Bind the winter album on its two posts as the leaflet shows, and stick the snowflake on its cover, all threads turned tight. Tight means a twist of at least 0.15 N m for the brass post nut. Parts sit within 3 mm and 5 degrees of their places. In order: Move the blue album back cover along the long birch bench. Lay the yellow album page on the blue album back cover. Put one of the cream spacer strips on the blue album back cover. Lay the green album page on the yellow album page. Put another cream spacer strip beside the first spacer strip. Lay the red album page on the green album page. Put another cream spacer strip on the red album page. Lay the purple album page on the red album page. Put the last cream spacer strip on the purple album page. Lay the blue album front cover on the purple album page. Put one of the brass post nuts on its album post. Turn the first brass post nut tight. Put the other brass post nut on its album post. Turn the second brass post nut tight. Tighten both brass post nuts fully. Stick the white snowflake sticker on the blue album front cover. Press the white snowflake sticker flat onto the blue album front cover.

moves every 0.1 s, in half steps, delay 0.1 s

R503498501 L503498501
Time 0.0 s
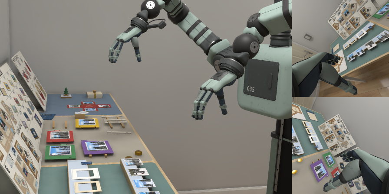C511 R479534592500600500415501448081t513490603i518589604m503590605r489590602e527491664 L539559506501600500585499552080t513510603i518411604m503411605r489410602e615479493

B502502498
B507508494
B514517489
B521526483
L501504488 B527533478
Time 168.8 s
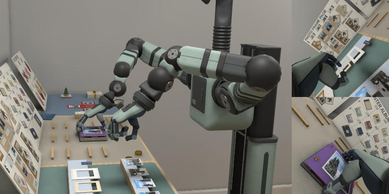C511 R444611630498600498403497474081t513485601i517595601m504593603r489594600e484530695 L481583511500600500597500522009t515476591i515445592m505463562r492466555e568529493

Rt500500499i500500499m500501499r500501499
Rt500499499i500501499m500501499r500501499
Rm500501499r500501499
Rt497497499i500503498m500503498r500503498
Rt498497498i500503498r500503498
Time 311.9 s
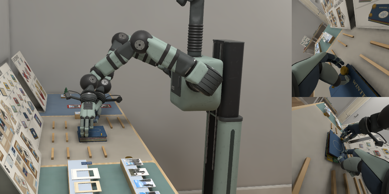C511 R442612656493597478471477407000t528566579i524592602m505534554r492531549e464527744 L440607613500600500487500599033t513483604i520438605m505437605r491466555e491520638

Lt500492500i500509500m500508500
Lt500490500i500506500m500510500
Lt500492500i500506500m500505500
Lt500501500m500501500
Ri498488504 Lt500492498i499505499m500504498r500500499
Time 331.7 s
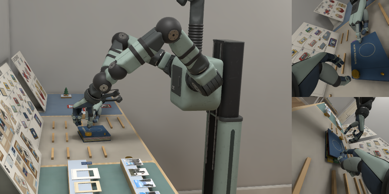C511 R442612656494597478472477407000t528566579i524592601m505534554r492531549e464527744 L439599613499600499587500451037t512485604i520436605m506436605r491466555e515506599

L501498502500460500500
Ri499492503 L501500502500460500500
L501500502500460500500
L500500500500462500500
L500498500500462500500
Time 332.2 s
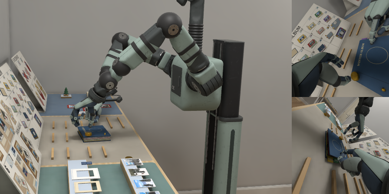C511 R442612657494597478472477407000t528566579i524593602m505534554r492531549e464527744 L439599613499600499599501486037t512485604i520436605m506436605r491466555e515502605

L501498502500460500500
L503500501500460500500
L503500501502460499500
Ri499491503 L500500500502460499500
L500498500500460500500
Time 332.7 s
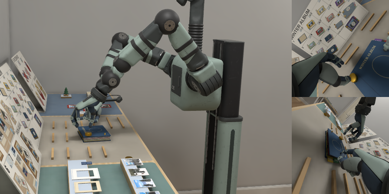C511 R442612657494597478472477407000t528566579i524593602m505534554r492531549e464527744 L439599613500600500598500522037t512485604i520436605m506436605r491466555e512500613

L500500500500460500500
L500500500500460500500
L500500500500462500500
L503500501500460500500
Ri498491503 L503500501500460500500
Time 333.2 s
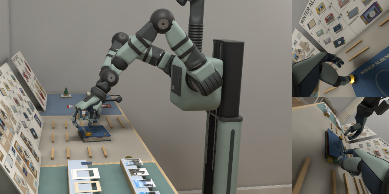C511 R442612657494597478472477407000t528566579i524592602m505534554r492531549e464527744 L439599613500600500584500555037t512485604i520436605m506436605r491466555e508500623

L502498499500460500500
L500498500500460500500
L500500500500460500500
L502502499500462500500
L502500499502462499500
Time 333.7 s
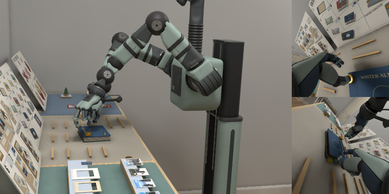C511 R442612657494597478472477407000t528566579i524593602m505534554r492531549e464527744 L439599613500600500558501581037t512485604i520436605m506436605r491466555e504503631

L502500499502460499500
L502498499500460500500
L501500502500460500500
L500500500500460500500
L502500499500462500500
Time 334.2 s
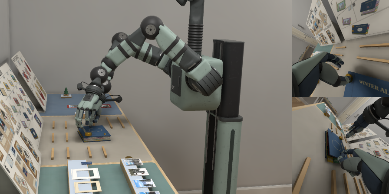C511 R442612657494597478472477407000t528566579i524593602m505534554r492531549e464527744 L439599613500600500526500597037t512485604i520436605m506436605r491466555e499508637

L502500499500462500500
Ri499494502 L502500499500462500500
Ri501499500 L501500497500466500500
Ri501500500 L501500497502474499500
Ri501500500 L502500499502484499500
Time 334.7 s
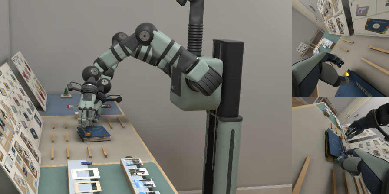C511 R442612657494597478471477407000t528566579i524592602m505534554r492531549e464527745 L439599613500600500493500600037t512485604i520436605m506436605r491466555e494514640

L504500498500492500500
R503506501
R503506501
R502508499 L502498499500500500500
Ri500497501
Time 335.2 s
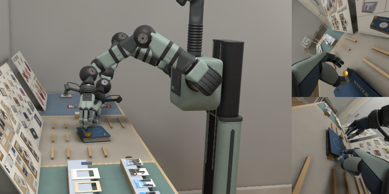C511 R442612657494598479471478407000t528566579i524594601m505534554r492531549e464527744 L439599613500600500488500599037t512485604i520436605m506436605r491466555e494515641

hold
R502508499
hold
R503510501i499497501
hold
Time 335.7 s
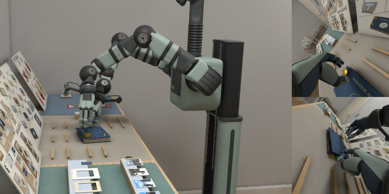C511 R442613657494598479471478407000t528566579i525595600m505534554r492531549e463527744 L439599613500600500487500599037t512485604i520436605m506436605r491466555e494515641

Ri500497501
R500508500i500495502
Ri500495502
R502508499
Ri500498501
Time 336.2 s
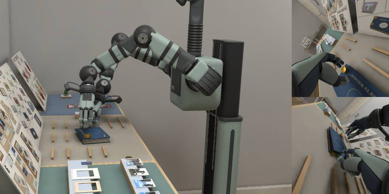C511 R442613657494597479471478407000t528566579i525596600m505534554r492531549e463527744 L439599613500600500487500599037t512485604i520436605m506436605r491466555e494515641

R503510501i500496502
hold
R502496499 L505500496
R502484499 L512504488
R501478493502498499500 L516508479
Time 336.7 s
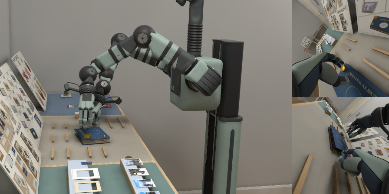C511 R442614657494598480471480406000t528566579i525592602m505534554r492531549e464527743 L439599612500600500487500599037t512485604i520436605m506436605r491466555e494515640

R497478479502492499500 L519512471
R494484465502486499500 L518512469
R493490457502482499500i500501500 L518512472
R492496460502482499500 L515508480
R492500464503484501500
